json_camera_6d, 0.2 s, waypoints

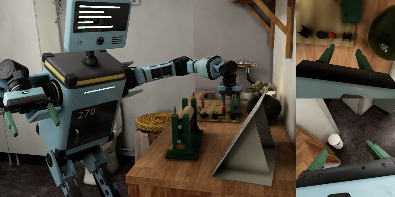R -322 81 857, 49 78 -38, -76 18 -62, 110. L 444 30 1584, 20 86 48, 90 4 -44, 62. Base. Camera 1381, -6 -98 -21
{"right": {"position": [-0.322, 0.081, 0.857], "rotation": [0.419, -0.596, -0.685, -0.762, 0.180, -0.622], "gripper": 0.110}, "left": {"position": [0.444, 0.030, 1.584], "rotation": [0.397, -0.514, 0.761, 0.896, 0.037, -0.442], "gripper": 0.062}, "base": [0.000, 0.000, 0.000]}

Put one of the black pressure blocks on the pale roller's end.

{"right": {"position": [-0.322, 0.080, 0.858], "rotation": [0.422, -0.595, -0.684, -0.758, 0.182, -0.626], "gripper": 0.110}, "left": {"position": [0.464, 0.032, 1.612], "rotation": [0.331, -0.532, 0.780, 0.924, 0.016, -0.381], "gripper": 0.062}, "base": [0.000, 0.000, -0.001]}
